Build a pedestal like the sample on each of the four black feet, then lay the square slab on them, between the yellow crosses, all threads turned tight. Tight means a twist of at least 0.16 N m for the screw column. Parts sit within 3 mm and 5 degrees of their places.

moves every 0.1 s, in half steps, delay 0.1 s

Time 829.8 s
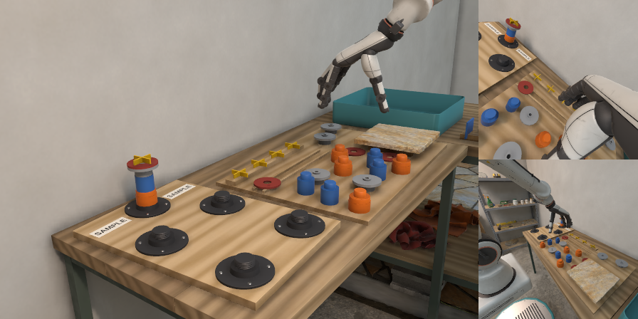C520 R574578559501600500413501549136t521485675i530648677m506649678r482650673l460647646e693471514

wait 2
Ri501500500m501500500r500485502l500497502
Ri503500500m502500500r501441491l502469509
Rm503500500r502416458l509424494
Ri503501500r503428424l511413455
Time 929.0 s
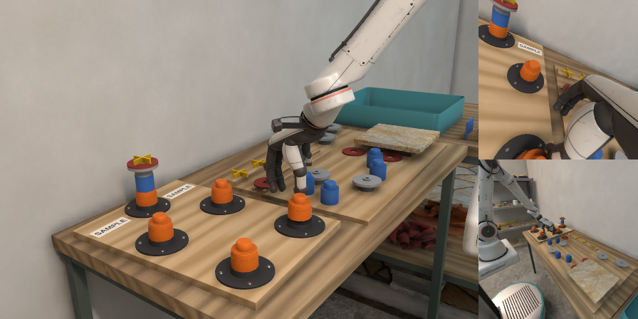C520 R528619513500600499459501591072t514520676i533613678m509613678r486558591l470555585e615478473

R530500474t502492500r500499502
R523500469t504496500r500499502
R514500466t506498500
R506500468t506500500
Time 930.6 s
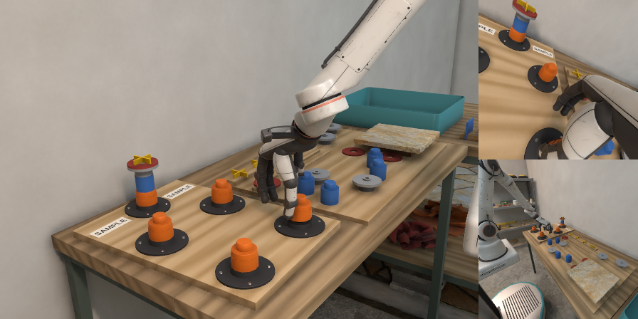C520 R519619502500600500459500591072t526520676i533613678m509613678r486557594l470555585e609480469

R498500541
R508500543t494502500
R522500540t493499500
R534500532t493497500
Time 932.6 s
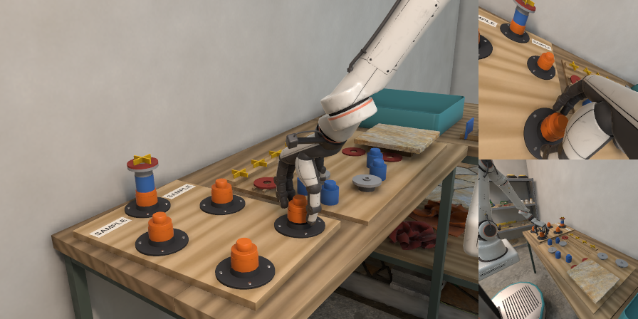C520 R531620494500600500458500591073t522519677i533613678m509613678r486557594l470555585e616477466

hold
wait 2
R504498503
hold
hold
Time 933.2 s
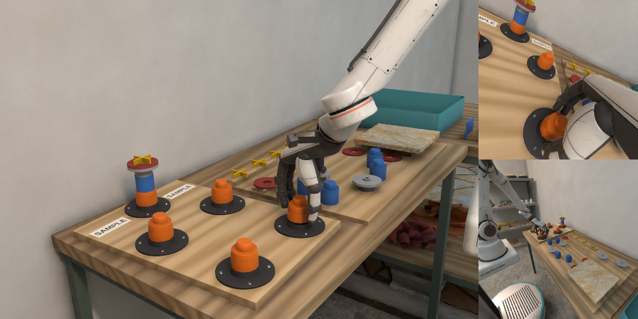C520 R531620494500600500458500591072t522520677i533613678m509613678r486557594l470555585e617477466

hold
R480500514
R461500526
R459500525
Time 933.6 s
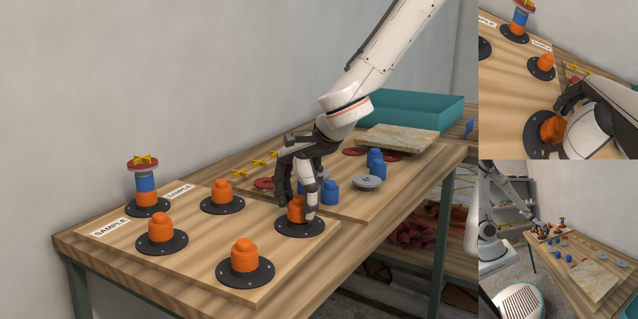C520 R527620497500600500458500591075t521516677i533613678m509613678r486557594l470555585e613478467

R466498517
R471498519t499508500
R477500525t498510500
R484498530t497511500
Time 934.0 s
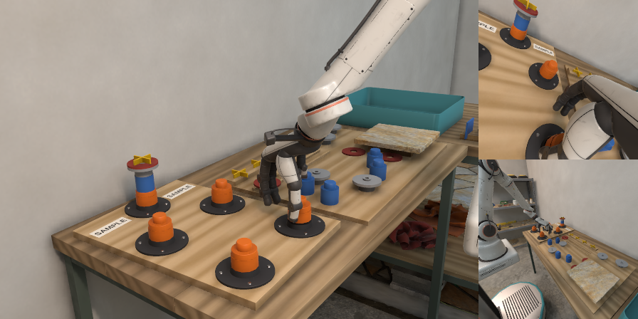C520 R520620500500600500459501591078t525514677i533613678m509613678r486557594l470555585e609480469

R491498536t495511500
R500500540t493509499
R508500538
R519500538t493502499
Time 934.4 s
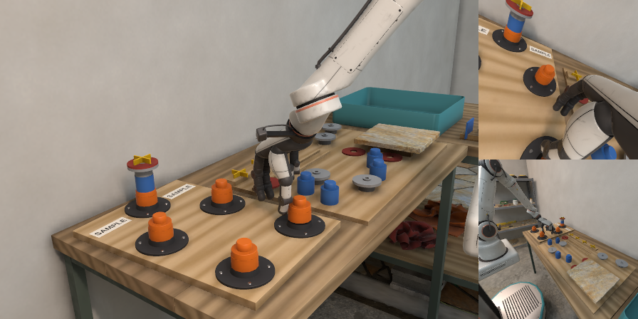C520 R518621508501600499459501591065t523527676i533613678m509613678r486557594l470555585e607481472

R529500532t494498500
R538498523t495496500
R544498512t497494500
R544500498t499493500
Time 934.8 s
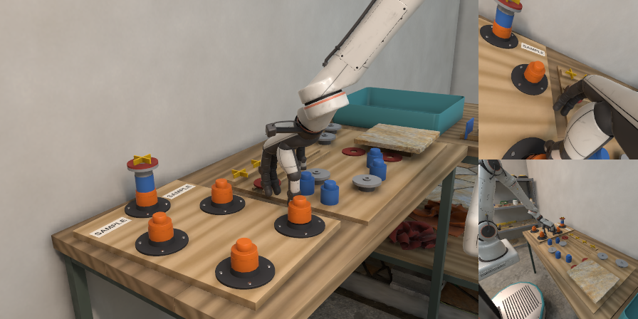C520 R525621513500600499458501591066t518525676i533613678m509613678r486557594l470555585e612479473

R539500488t500493500
R531498478t502493501
R525500470t503493501
R517500467t504495501
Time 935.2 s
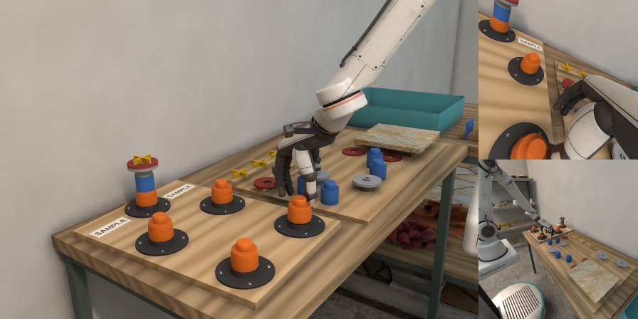C520 R532621509500600500458500591071t516520676i533613678m509613678r486557594l470555585e616477472

R508500467t505496500
R499500467t506497500
R493500463t508499500
R490498452t508501500
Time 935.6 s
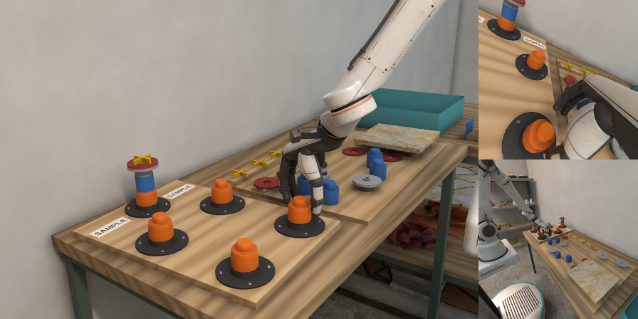C520 R533621502500600500458500591076t518515676i533613678m509613678r486557594l470555585e617477469

R488498444t508503500
R493498459t504504500
Rt499503500
Rt497502500
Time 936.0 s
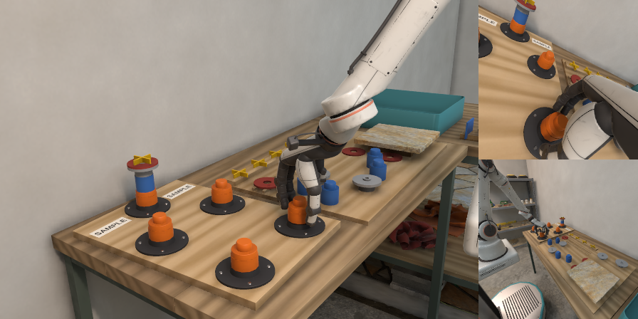C520 R531621494500600501458499591073t525519677i533613678m509613678r486557594l470555585e616477466

Rt496501500
R497498504
R481498516
R467498528
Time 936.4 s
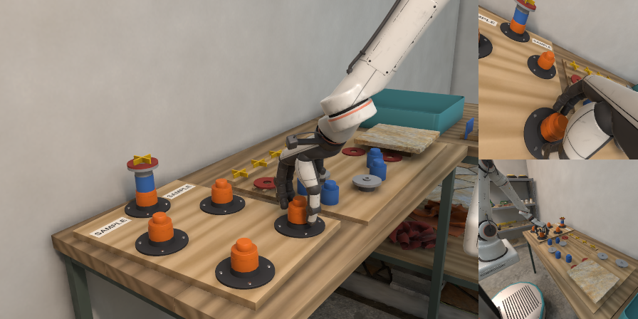C520 R529621495500600500458500591072t521519676i533613678m509613678r486557594l470555585e614478467

R467498523
R473498513t501505500
R476500514t500509500
R478500518t499511500
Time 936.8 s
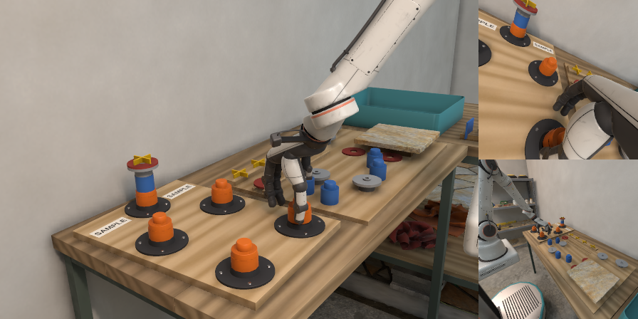C520 R522621498500600500458501591079t523512677i533613678m509613678r486557594l470555585e610480468

R482498522t498512500
R486500525t497512500
R485500514t495511499
R486498498t493507499
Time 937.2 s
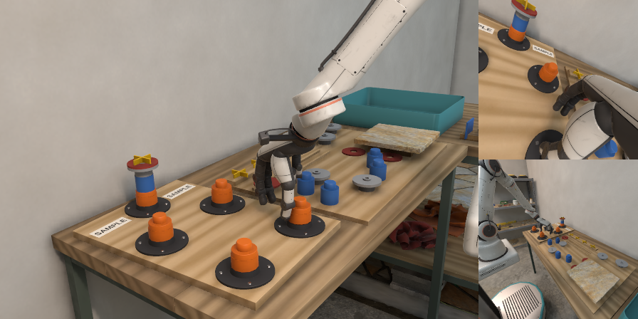C520 R518621502500600499459501591067t523524677i533613678m509613678r486557594l470555585e607481470

R498498474t496502499
R517498458t499496500
R538498459t501494501
R550498471498500501500t502494501
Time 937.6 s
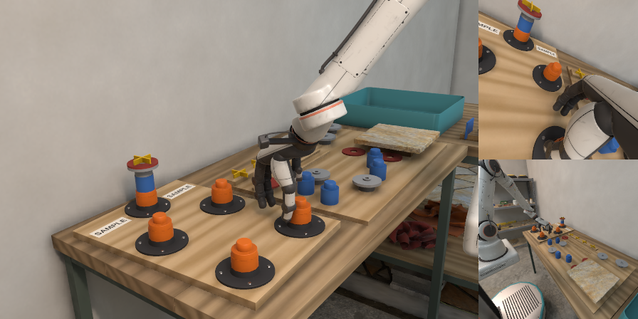C520 R521621495500600500459500591068t520523676i533613678m509613678r486557594l470555585e609480467

R557498490
R557498503
R537498506
hold
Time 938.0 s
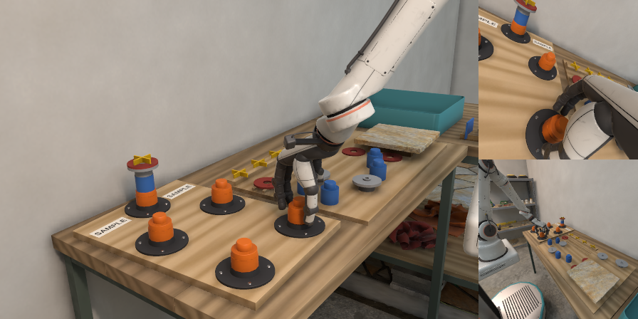C520 R531621494499600499458500591071t521520677i533613678m509613678r486557594l470555585e616477467

R503500501
hold
Rt500503500i500497500m500497500
Rt500506500i500495500m500495500
Ri500495500m500495500
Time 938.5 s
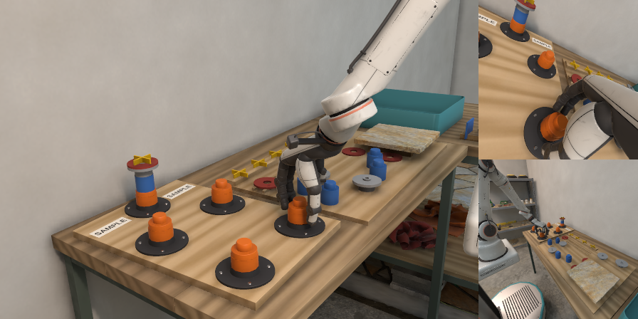C520 R531621494500600499458501591069t521521677i533611678m509612678r486557594l470555585e616477467

Rt500505500i500494500m500495500
Rt500505500i500494500m500495500
Ri500494500m500495500
Rt500505500i500494500m500495500
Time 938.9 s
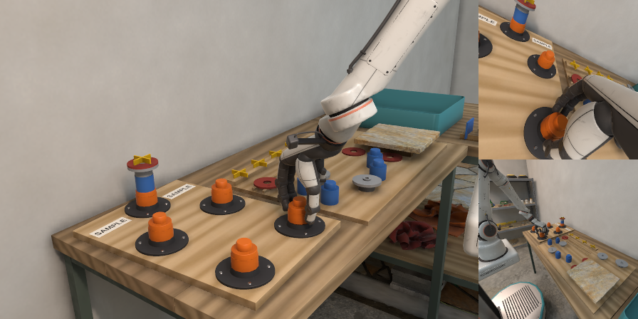C520 R531621494500600499458501591055t521528677i533604678m509605678r486557594l470555585e616477467

Rt500505500i500494500m500495500
Rt500505500i500494500m500495500
Rt500500499i500498500m500495500
Rt500505499i500496499m500498499r500500499l500500499
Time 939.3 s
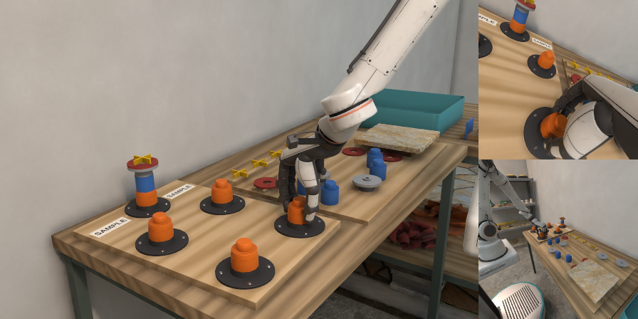C520 R531621494500600499458501591048t521530677i534599679m509600678r486557594l470555585e616477467

Rt501513497i499493498m500496498r500501496l500500497
Rt501520496i499490497m500493497r500500496l501500496
Rt501520496r500500496l501501496
R501498502500504500500i499490498r500500496l501501496
R501498502500526500500r500500496l501501496
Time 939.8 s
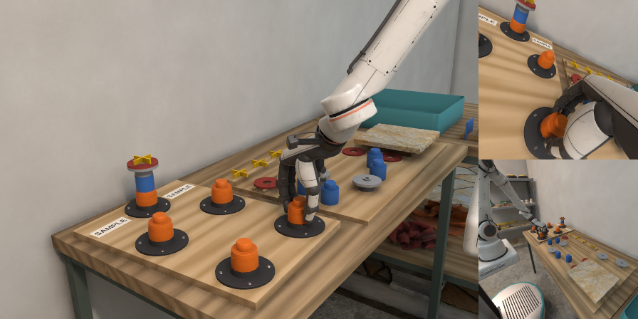C520 R531621494500600499459501591045t521532677i534598678m509599678r486557589l470556580e615477467

R503498501500552500500m500493498r500501496
R502498499500562500500t502519496r500501496l500501497
R501498502499564498500
R501498502499564498500t503519496r499501496l500501497
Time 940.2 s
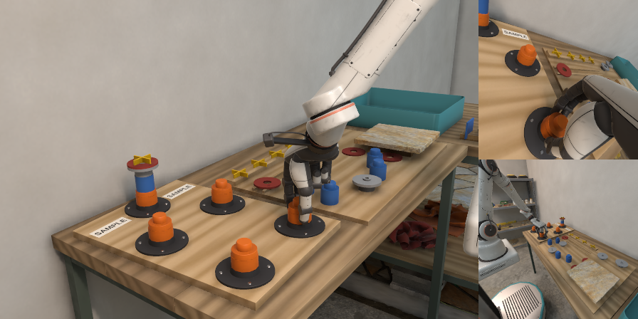C520 R531621494499600499502501600045t520532677i534598678m509599678r486558584l470558576e607481464

R501498502499562498500
R503498501499566498500r499501497l500501497
R501498502499566498500
R501498502499562498500r500502498l500501498
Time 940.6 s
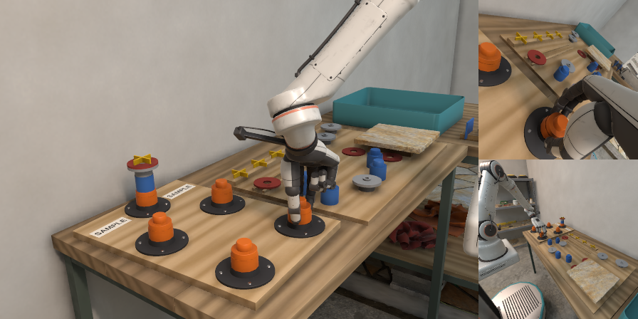C520 R531621494500600500548500588045t520532677i534598678m509600678r486559580l469559573e597488465

R501498502497564499500
R503498501497564499500t506519497m499492498r500502499
R503498501497566499500
R503498501499566498500
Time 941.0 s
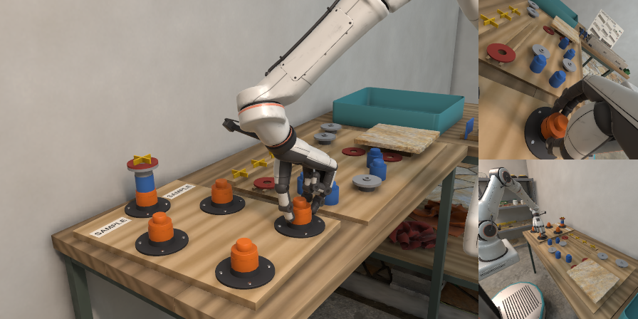C520 R531621494500600500583500556044t518533677i535598678m509599678r486561579l469559572e589494468

R503498501500562500500t509518496
R504498500498546501500
R502498504498532501500t513518496i497489497m500492497
R503498501500498500500
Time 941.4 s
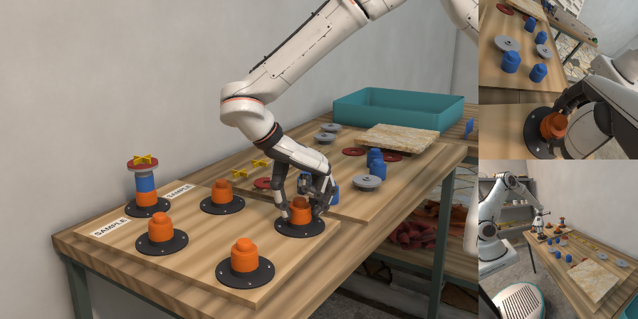C520 R531621493500600500597500524043t515533676i535598678m508598678r486561579l469559572e585498472

Rt515518496
hold
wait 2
R503498501500500500500t513518496i497488497m500495498
hold
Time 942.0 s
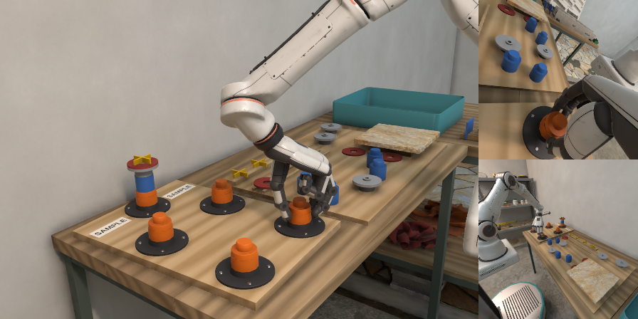C520 R531621493501600500595499530044t518533676i535599678m508598677r486561579l469559572e585498471

hold
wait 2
R503498501500500500500
hold
hold
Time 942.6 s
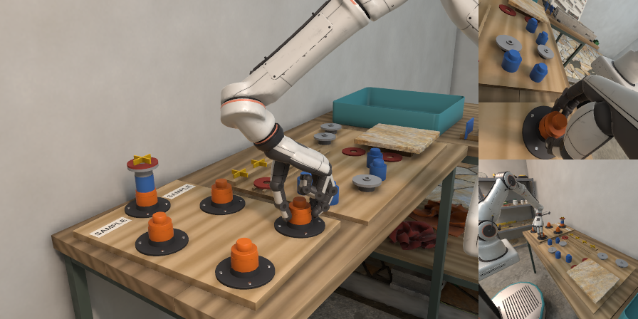C520 R531621493501600500595499532044t519533676i534599678m508597677r486561579l469559572e585498471

hold
R502498504500506500500t507511498i498492498m500497499
R501496506501508502500t501502500i500499500m500499500
Rt500499500i500501500m500501500
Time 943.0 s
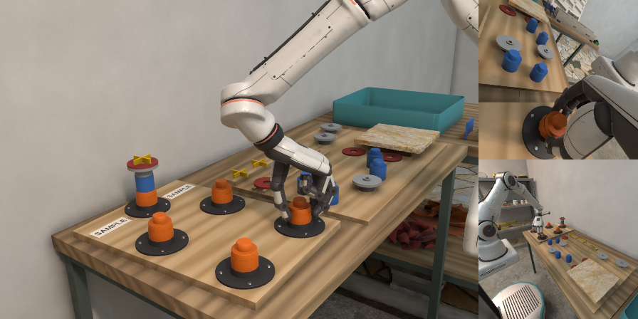C520 R531621493500600500595499530045t518533676i534600678m508598677r486561579l469559572e585498471

R501488506t501499500i500502500m500502500
R500458504500500500500t502499500i500502500m500502500
R505428506t502498500i500503500m500502500r501500500l499500500
R520430522499494503500t501494500i500507500m500507500r501498503l500498503
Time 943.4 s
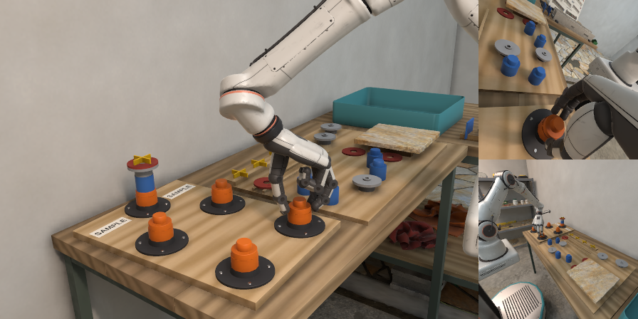C520 R531613494500600500596500529049t519530676i534602678m508600677r486561579l469559572e589494472

R533448544500488500500t501488500i499512500m500513501r500498505l500498504
R544470563500478500500t501490500m501512501r499496507l502497508
R553486576502468499500r499498509l501500505
R560498580502466499500t501498500l501499503
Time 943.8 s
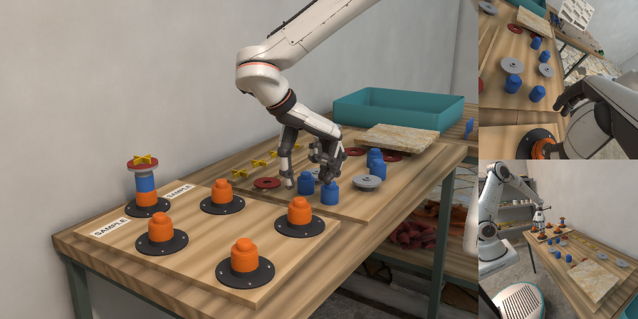C520 R540606506499600500590501544073t520519676i534614678m509613678r486557587l469556579e600486474

R558504581502466499500m500501500r500500506l500500502
R553510576502466499500l500500502
R550516569504470498500r500500503l501500502
R538524550504482498500l501500502
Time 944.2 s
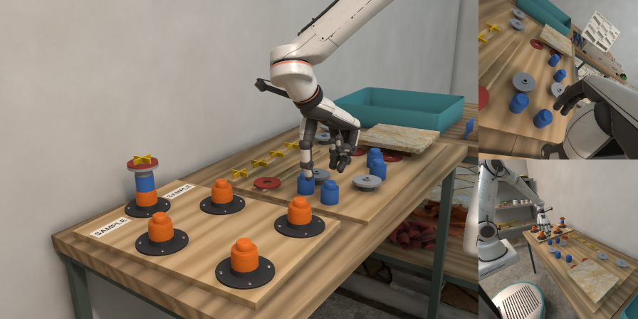C520 R551608523499600499576501565074t521519676i533614678m509614678r486557593l469556581e610480477

R525528532l501500502
R512520514l500500502
hold
Rl500499501
